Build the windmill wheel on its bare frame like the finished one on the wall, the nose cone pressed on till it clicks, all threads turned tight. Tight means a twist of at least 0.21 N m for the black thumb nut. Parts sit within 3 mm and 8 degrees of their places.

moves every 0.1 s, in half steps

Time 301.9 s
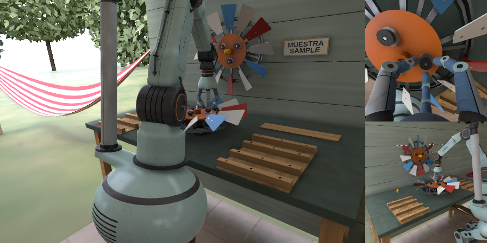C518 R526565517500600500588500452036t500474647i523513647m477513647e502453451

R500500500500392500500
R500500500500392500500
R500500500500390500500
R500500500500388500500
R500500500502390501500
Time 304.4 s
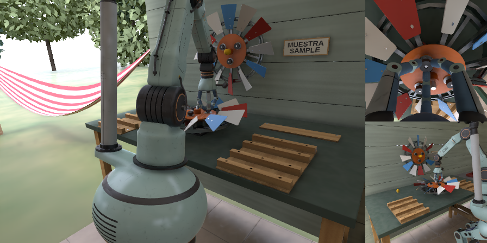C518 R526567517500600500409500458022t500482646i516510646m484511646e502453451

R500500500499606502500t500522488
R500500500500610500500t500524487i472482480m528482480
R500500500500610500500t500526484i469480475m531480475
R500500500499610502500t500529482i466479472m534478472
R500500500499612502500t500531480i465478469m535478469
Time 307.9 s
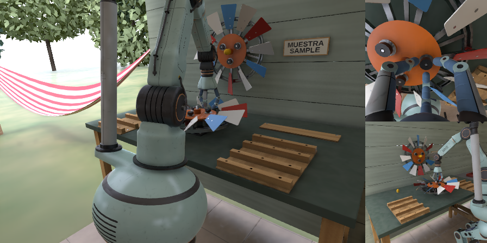C518 R526566517500600500572500430034t500474646i522513646m478513646e502453451

R500500500500384500500
R500500500500386500500
R500500500500384500500
R501500498501384498500
R501500498501384498500
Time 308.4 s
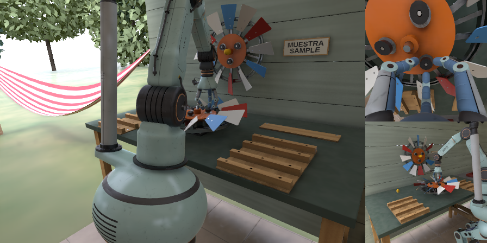C518 R526566517501600500595500532035t500474646i522513646m478513646e502453450

R500500500500384500500
R499502502500386500500t500505500i496497500m504498500
R500508500500386500500
R500512500500392500500t500505500m504498500
R502508501500432500500t500505500i496498500m504498500
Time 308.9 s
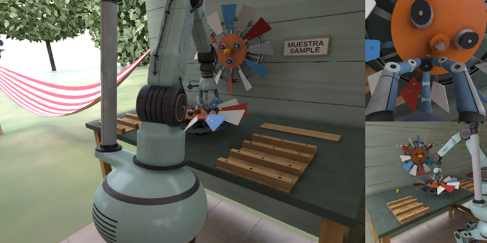C518 R526567517500600500523500597027t500479647i519511647m481511646e503453451

R502502501500476500500t500501500i499499500m501500500
R500500500500496500500t500512494i485491491m515492492
R500502500500508500500t500523486i471483479m529484480
R500502500500548500500t500524486i470482478m530484479
R500500500500592500500t500520489i473484482m526486483
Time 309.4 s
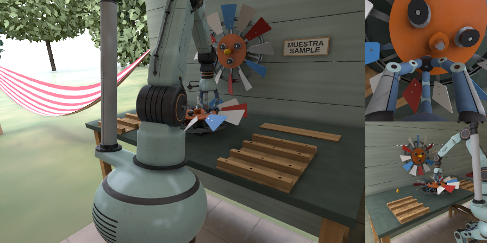C518 R526568517500600500542500591021t500482645i517510646m484509645e503454451

R499500502500612500500
R499500502500616500500t500523487i470482478m529485480
R499500502500616500500t500526484i467480474m532484476
R501500503500614500500t500528482i464479470m535482472
R501500503500614500500
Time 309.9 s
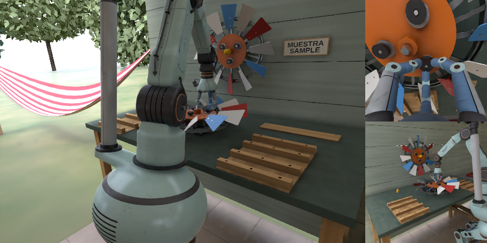C518 R526568517500600500600500505021t500482645i517510645m484508645e503454451

R502498501500616500500
R502498501502616501500
R502500501502616501500
R504498501499616502500
R504498501499616502500t500522488i471483480m528487481
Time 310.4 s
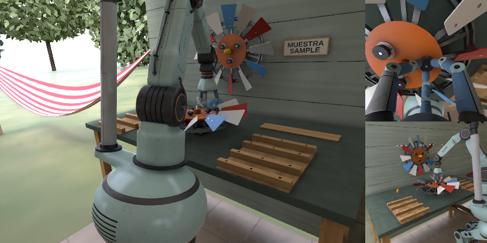C518 R525568517500600500550500414021t500482645i517510645m484508645e503454451

R502500501500618500500t500508497i489494495m511495495
R503500499500608500500t500499500i501500500m499500500
R503500499500568500500t500497500i503501500m498501500
R503500499500526500500t500497500i503502500m498501500
Ri502501500
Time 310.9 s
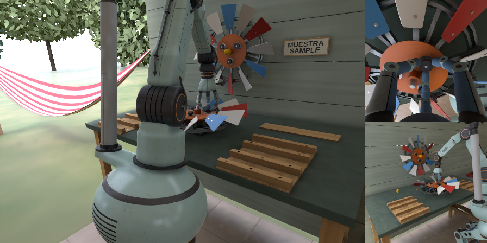C518 R526568517500600500489500401028t500478646i520511646m481510646e503454451

Rt500500499
R500500500500490500500t500500499
R500494500500450500500
R500490500500406500500m501501499
R500492500500384500500
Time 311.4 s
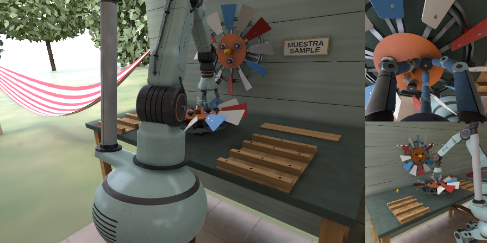C518 R526566517500600500536500407029t500478645i520511646m481510645e502453451

R500498500501380498500t500499501i500501500m499501500
R500500500501382498500t500498501i501501500m498501501
R500500500500382500500t500498501m497502501
R500500500500382500500t500498501i501501501
R500502500500382500500
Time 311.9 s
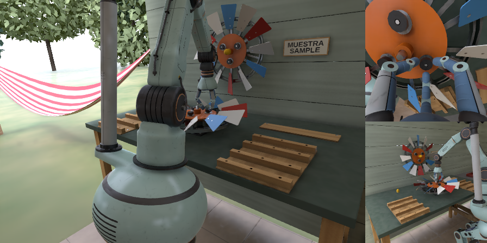C518 R526566517500600500600500492033t500475646i522513646m479512646e502453451

R500500500500382500500
R500500500501380498500t500505500i496497500m503498501
R500506500501380498500i495497500
R500512500500390500500t500505500m504498500
R502510501500430500500t500505500i495497500m505497500
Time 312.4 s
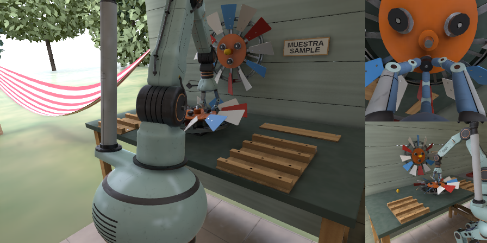C518 R526567517500600500562500578027t500479647i518511647m481511647e503454451

Rt500501499i498498499m502499499
R500500500500496500500t500513494i484489491m516491492
R500502500t500524486i471482478m529484479
Rt500528484i467479474m532482475
R501500498500508500500t500522487i474483481m526485482
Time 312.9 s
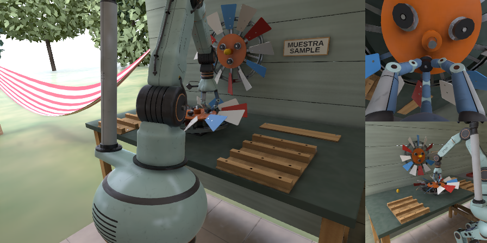C518 R526568517500600500554500584021t500481646i516511646m484510645e503454452

R501500498500540500500t500522488m525485483
R500500500500576500500m524484483
R500500500500592500500
R500500500500596500500t500523488i472482480m525482482
R500500500500596500500t500526485i469480476m529480478
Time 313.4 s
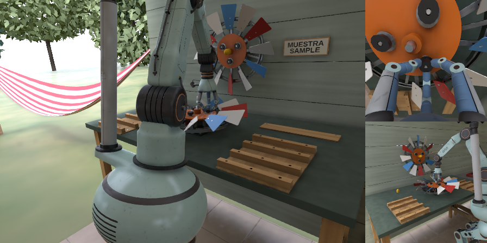C518 R526568517500600500597500526021t500481646i516510646m485510645e503454452

R500500500499594502500t500529482i466478472m532479474
R500500500499582502500t500530481i465477470m533478472
R500500500500568500500
R500500500500560500500t500525485i470480477m527481479
R500500500500552500500t500522488i475482482m523483484
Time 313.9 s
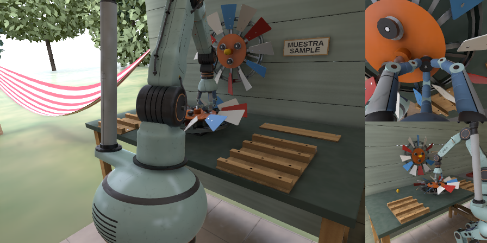C518 R526568517500600500591500459021t500481646i516510646m485510645e503454452

R500500500500546500500
R500500500500542500500
R500500500500540500500
R500500500500538500500
R500500500500532500500t500524487i472482480m524481482
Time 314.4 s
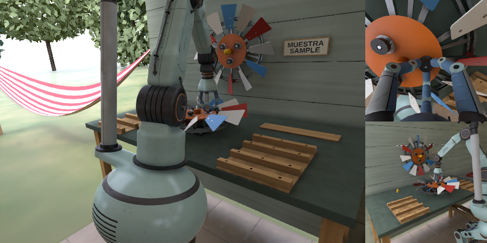C518 R526568517500600500569500428021t500481646i517509646m485510645e503454451

R499500502500528500500t500527484i469481476m527479478
R499500502500526500500t500530481i466479472m530477474
R500500500500524500500t500531480i465478470m532477472
R502500501500524500500
R502500501500524500500t500530481m531476473
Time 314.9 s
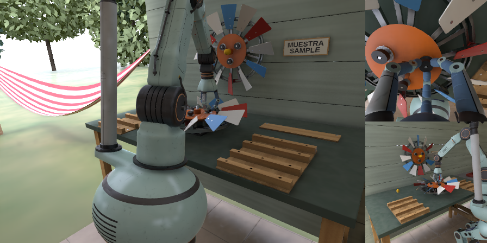C518 R526568517500600500552500415021t500481646i517509646m486511645e503454451

R501500503500522500500
R501500503499520502500
R501500503499518502500i464480470m529475473
R501500503500518500500
R501500503500520500500
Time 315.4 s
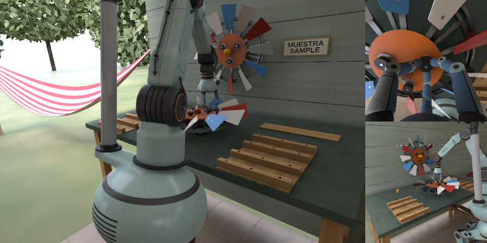C518 R526568517500600500534500406021t500481646i517508646m486511645e503454452

R502500501500520500500m528474473
R502500501500516500500
R501500503500516500500
R501500503498516499500
R502500501498514499500i463481470m528473473
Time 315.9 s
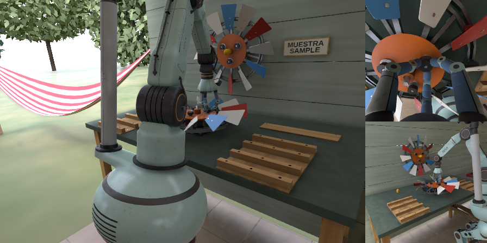C518 R526568517500600500520500402021t500481646i517508646m486511645e503454452

R502500501500508500500
Rt501531480i463482470m527472473
hold
hold
R502498501t500517492i479490488m517486489
Rt500499500i500499500m501500500
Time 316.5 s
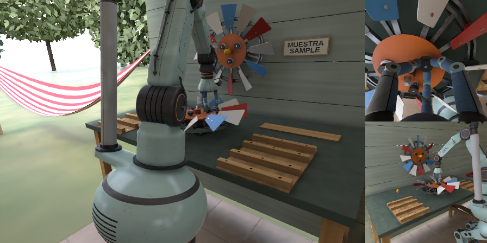C518 R526568517500600500518500402022t500480646i518508646m486511645e503454452

Rt500498500i502501500m498501500
Rt500496500i503502500m496501500
hold
R502496501
R500476500
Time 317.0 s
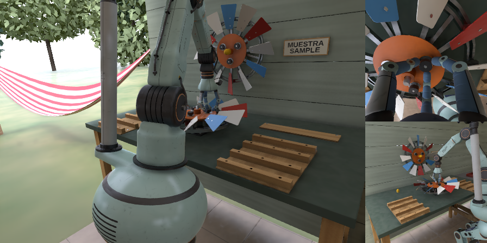C518 R526567517500600500518500402030t500476646i521510646m482513646e503454451

R500456500
R500446500i501501500m498500500
R500448500t500499500i501502500m497500500
R500468500
Rm498500501
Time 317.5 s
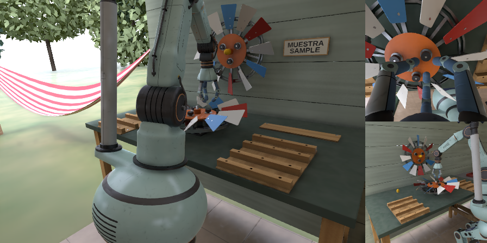C518 R526556517500600500518500402033t500475646i522512646m480513646e501451446

Rm498500501
hold
Ri500501500
B500502500
B500505500
B500508500
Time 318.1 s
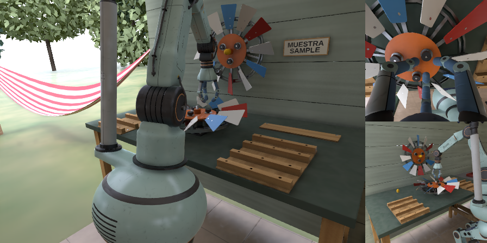C518 R525556518500600500518500402034t500475646i522513646m478513647e500451447

B500511500
B500514500
B500517500
B500521499
B500524499
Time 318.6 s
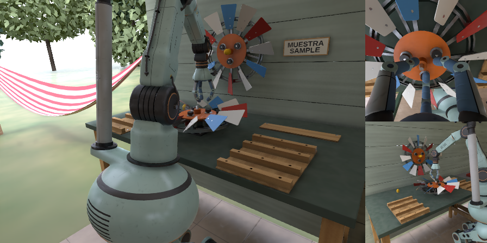C518 R519556523500600500518500402034t500475646i522513646m478513647e494451452

B500526500
B500528500
B500530500
R499500502 B500532499
B500534499
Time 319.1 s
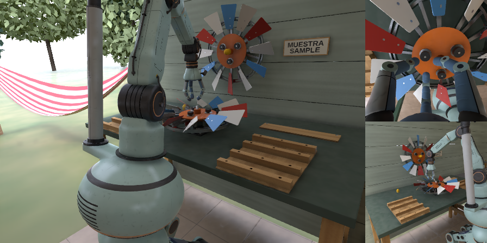C518 R508556534500600500517500402034t500475646i522513646m478513647e482451463

B500536499
B500536500
B500538500
B500538500
B500539499
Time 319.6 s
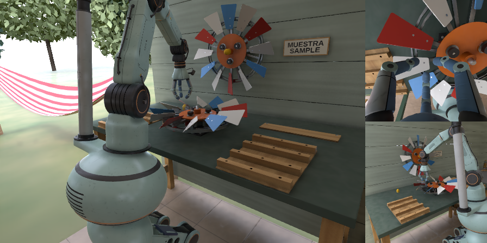C518 R494556546500600500517500401034t500475646i522513646m478513647e467451476

B500539499
B500539499
B500538500
B500538500
B500537500
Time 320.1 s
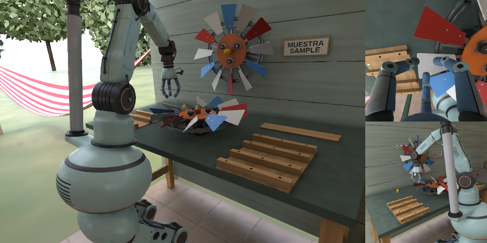C518 R478556560500600500517500401034t500475646i522513646m478513647e451451490

B500536499
B500534499
B500532499
B500530500
B500528500
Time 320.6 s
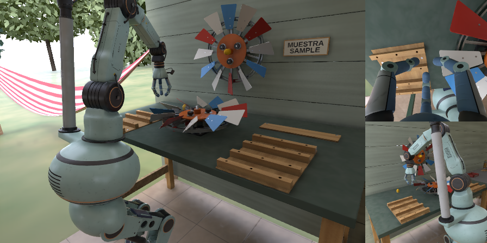C518 R463556573500600500517500401034t500475646i522513646m478513647e438451503

B500525500
B500523500
B500520500
B500517499
B500514499
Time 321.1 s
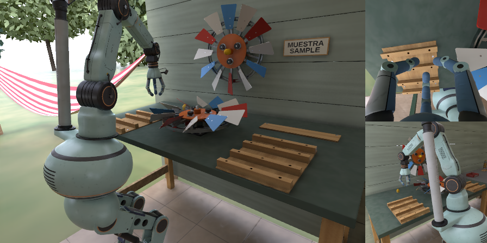C518 R455556581500600500517500401034t500475646i522513646m478513647e429451510

B500512500
B500508500
B500505500
hold
hold
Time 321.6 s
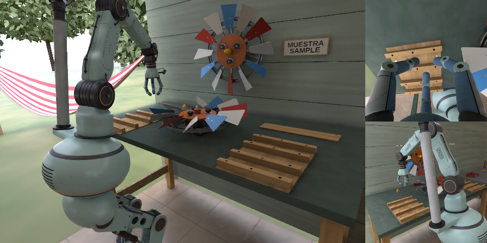C518 R452556584500600500517500401034t500475646i522513646m478513647e426451513

R519500518500484500500t500496500i502501500m497501500
R541500539500464500500t500494500i505503500m495503500
R563500560500444500500
R579498574500430500500
R590498585501420498500
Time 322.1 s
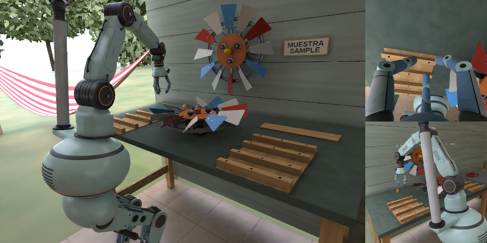C518 R464555596500600499552500415045t500470646i526515646m474515647e432458524

R596500591503414499500
R596506591503414499500
R593514588501416498500
R582534577501426498500
R568558564503438499500
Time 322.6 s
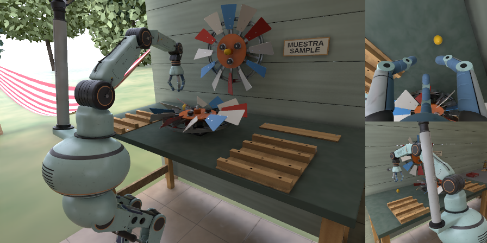C518 R489559619500600499597500475046t500469646i527516646m473516647e447484545

R545578545503458499500
R524584526503476499500
R511572511
R503552503501498498500
R500528500
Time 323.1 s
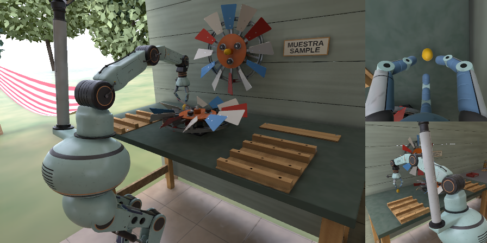C518 R496578625500600500600500497046t500469646i527516646m473516647e452502552

hold
R500500500
hold
hold
R503516503
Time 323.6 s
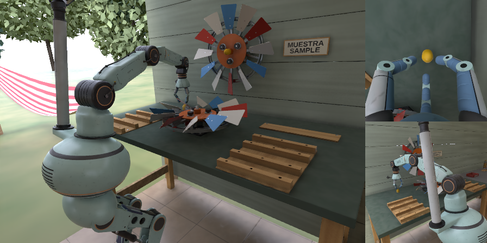C518 R496579626500600500600500496046t500469646i527516646m473516647e452502552

R505534504
R505542504
R503538503
R501532503
R500526500t500504500i496498500m504497500
